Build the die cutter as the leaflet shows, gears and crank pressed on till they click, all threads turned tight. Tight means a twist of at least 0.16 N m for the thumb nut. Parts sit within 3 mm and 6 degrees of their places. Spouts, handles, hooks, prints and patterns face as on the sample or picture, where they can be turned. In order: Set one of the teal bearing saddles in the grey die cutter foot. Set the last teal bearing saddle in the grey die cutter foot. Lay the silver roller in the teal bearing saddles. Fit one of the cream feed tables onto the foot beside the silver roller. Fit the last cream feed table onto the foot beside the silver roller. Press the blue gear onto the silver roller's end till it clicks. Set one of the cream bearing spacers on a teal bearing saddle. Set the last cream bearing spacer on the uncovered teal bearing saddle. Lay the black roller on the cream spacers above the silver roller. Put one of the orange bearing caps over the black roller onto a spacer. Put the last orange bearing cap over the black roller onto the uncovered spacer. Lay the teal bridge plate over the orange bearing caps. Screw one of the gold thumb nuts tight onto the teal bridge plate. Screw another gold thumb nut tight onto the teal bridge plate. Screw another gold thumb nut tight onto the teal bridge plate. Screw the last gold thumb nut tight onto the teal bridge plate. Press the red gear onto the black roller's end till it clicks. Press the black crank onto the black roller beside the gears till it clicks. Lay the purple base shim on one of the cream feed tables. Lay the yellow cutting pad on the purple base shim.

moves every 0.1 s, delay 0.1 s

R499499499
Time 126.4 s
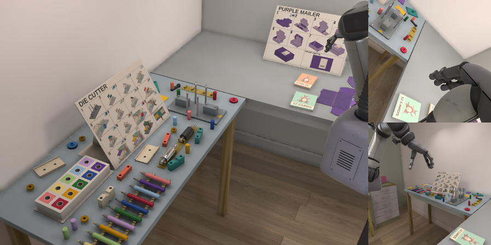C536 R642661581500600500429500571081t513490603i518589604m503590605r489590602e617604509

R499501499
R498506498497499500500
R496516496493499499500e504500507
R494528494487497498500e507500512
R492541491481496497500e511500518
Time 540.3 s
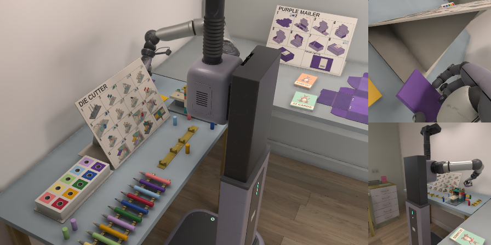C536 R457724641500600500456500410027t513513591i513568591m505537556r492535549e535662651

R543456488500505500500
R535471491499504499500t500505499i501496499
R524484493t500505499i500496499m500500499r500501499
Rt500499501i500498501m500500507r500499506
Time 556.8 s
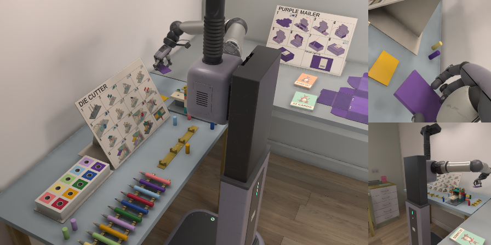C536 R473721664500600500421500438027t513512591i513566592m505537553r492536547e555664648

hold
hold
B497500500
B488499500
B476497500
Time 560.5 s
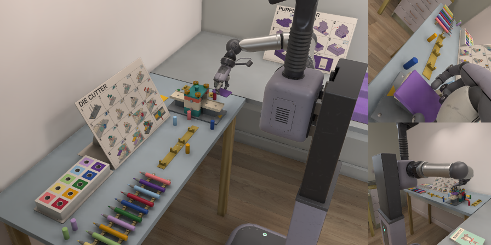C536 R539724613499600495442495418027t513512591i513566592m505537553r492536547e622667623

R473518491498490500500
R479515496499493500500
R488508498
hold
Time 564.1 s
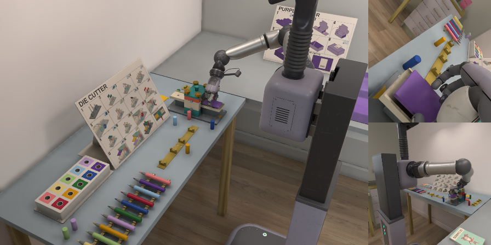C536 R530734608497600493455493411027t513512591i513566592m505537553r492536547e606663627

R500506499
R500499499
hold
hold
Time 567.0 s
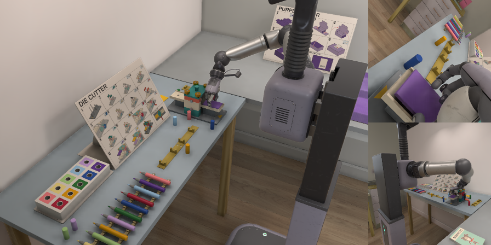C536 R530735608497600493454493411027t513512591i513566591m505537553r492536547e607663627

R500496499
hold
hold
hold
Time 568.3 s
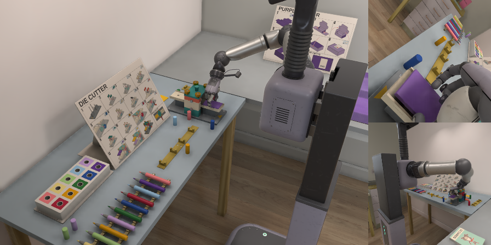C536 R530735608497600493454492411027t513512591i513566591m505537553r492536547e606663627

hold
hold
hold
R500500499
R501501499
R501502499
R501504499
R500499499
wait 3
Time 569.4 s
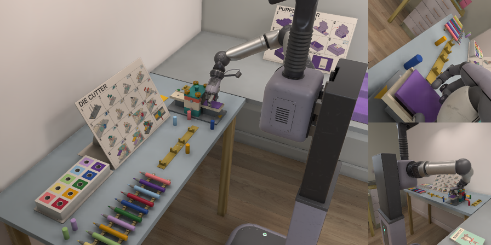C536 R530735608497600493454492411027t513512591i513566591m505537553r492536547e607663627

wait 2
R501497499
R501494499
hold
R500496499
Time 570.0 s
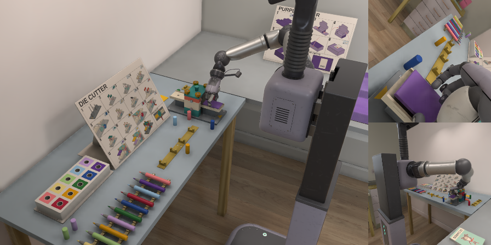C536 R530734608497600493454493411027t513512591i513566591m505537553r492536547e607663627

hold
hold
hold
R499501500
R499503500
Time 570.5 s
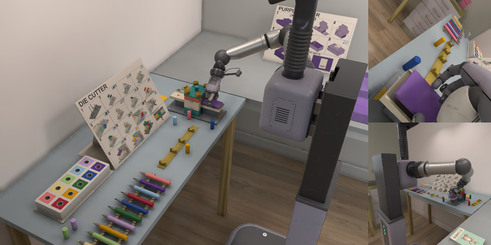C536 R530734608497600493454493411027t513512591i513566591m505537553r492536547e607663627

R499505500
R499506499
R499507499
R500507499501500500500
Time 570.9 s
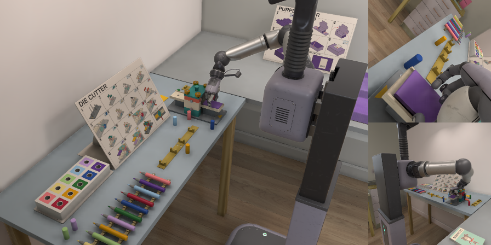C536 R530735608497600493454492411027t513512591i513566591m505537553r492536547e606663627

R500499499500500500500
hold
hold
R500499499500500500500
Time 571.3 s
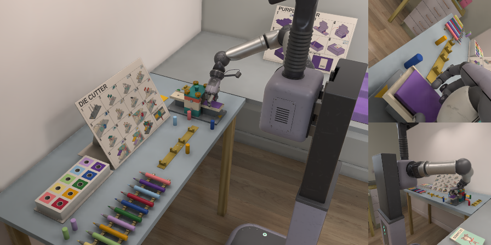C536 R530735608497600494454493411027t513513591i513567592m505537553r492536547e606663627

hold
hold
R500497499
R500494499
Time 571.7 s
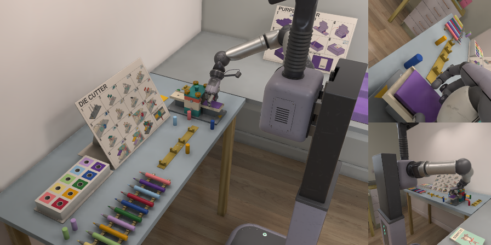C536 R530735608497600494454493411027t513513591i513567592m505537553r492536547e606663627

hold
hold
R500498499
hold
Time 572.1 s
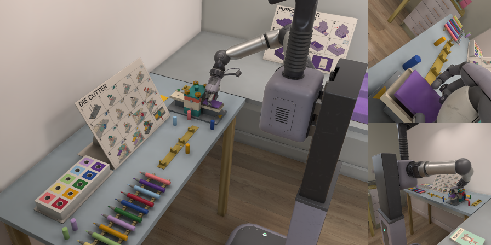C536 R530734608497600494454493411027t513513591i513567592m505537553r492536547e607663627

hold
R500501499
R500503499
R500505499
R500506499
R500506499
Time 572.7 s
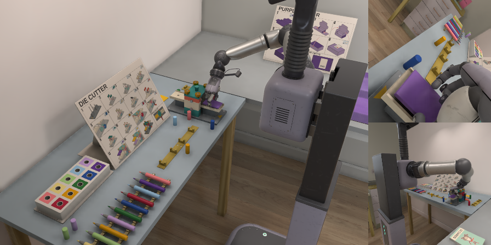C536 R530735608497600493454493411027t513513591i513567592m505537553r492536547e607663627

R500506499
R500499499
hold
hold
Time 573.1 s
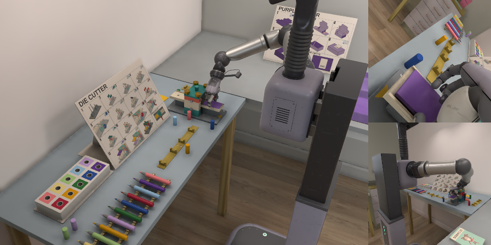C536 R530735608496600494454493411027t513513590i513567592m505537553r492536547e606663627

hold
hold
hold
R499500499502501499500
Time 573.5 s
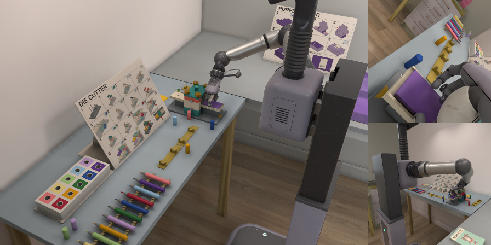C536 R530735608497600494454493411027t513513591i513567592m505537553r492536547e606663627

R499500499503501498500
R499501499504500498500
R500501499504500498500
hold
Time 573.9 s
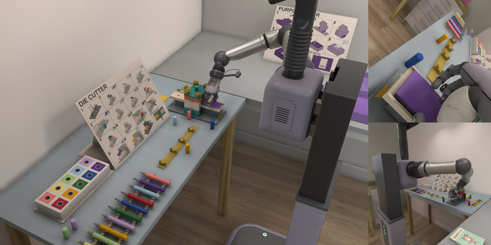C536 R530735608498600496453495412027t513513591i513567592m505537553r492536547e606663627

R500500499502500499500
hold
hold
hold
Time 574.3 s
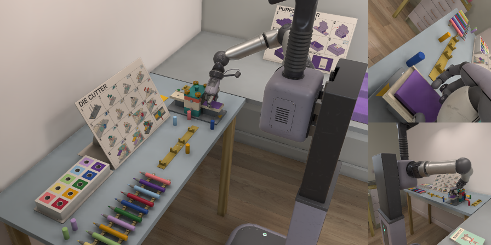C536 R530735608499600499454499411027t513513591i513567592m505537553r492536547e606662627

R500499499t500503500i501495499
R500498499t500500499i500499500
R500497499t500498500i500502500
Rt499497500i499503500
Rt501496502i500504502
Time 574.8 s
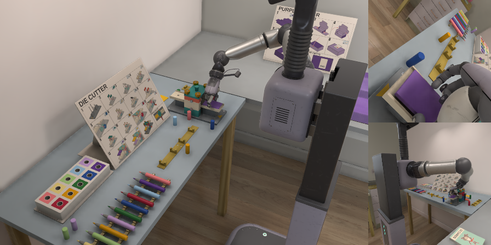C536 R530735608500600499454499411029t513511591i513568592m505537553r492536547e606662627

Rt500497502m500499503r500499503
Ri500501501m500499506r500498505
Rm500499506r500498505
Rm500500505r500499505
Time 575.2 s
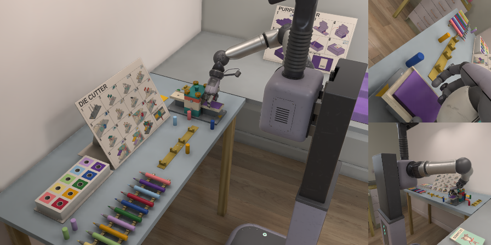C536 R530735608500600499454499411033t513508593i513571594m505536557r492535550e606662627

Rm500500503r500499504
R500498499m500501502
R500495499
R500494499m500500501
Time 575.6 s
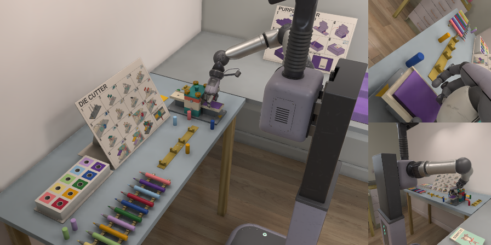C536 R530735608500600499454499411033t513508593i513571593m505536561r492534555e606662627

hold
hold
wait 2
R501499498t501508498i501492498
R501499497501500499500t501512498i501489498
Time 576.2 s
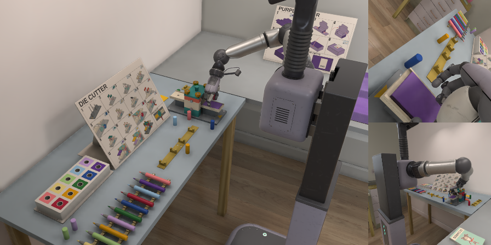C536 R530733608500600499454499411033t513508593i513571593m505536562r492533555e606662627

Ri501490499
R501499498t501509499
Ri501495500
Rt499496499i500498499
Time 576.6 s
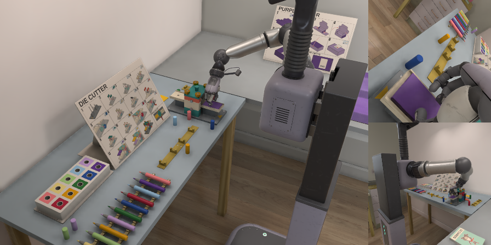C536 R530733607500600500454500411016t514520591i514560592m505536562r492533555e606662627

Rt499495500i500497500
Rt501500500
Rt501503500i500499500
Rt501504500
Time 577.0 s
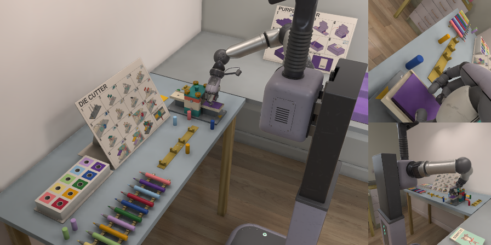C536 R531733607500600500454500411015t514518591i514556592m505536562r492533555e607662627

R500500499t500501499i501498499
R500502499t500502500i500499500
R500503499i500498499
R499504499t500504499i500496499m500500498r500501498
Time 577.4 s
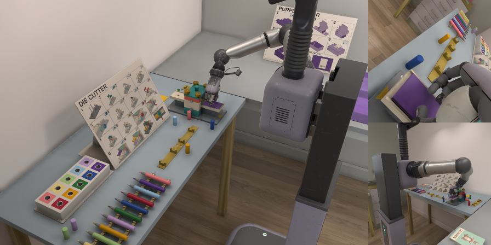C536 R531733607500600500454500411011t514522590i515555591m505536562r492533555e607662627

R499504499t500501500i500501500m500500501r500500501
R500504499m500500501r500500501
R500503499
Rt500499500
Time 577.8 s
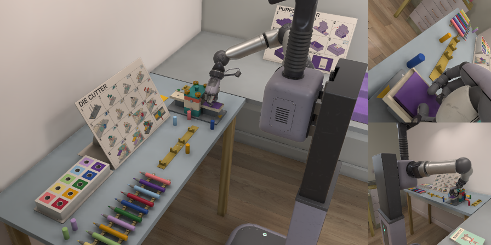C536 R530735607500600500454500411009t514524590i515555591m505536562r492534555e606662627

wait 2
R501500499i500501501
hold
R502500500
R502500500i499501501
